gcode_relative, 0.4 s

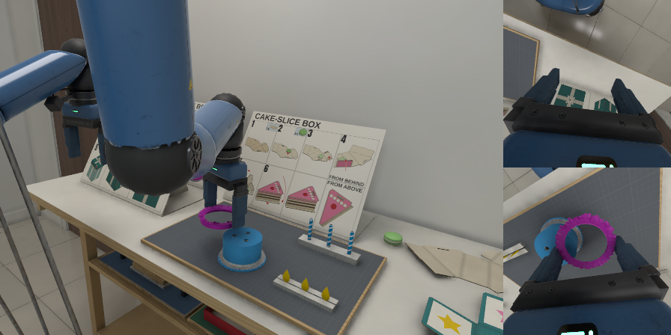R 438 -127 95, 1 0 -100, 42 91 1, 92. L 392 211 187, 0 0 -100, 0 100 0, 94. Base. Camera -149 -434 413, 88 37 -30, 40 -92 4

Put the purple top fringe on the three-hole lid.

T1 G91 G1 X-13.7 Y-53.8 Z-5.1 A0.2 B-0.1 C0.1 S88.7
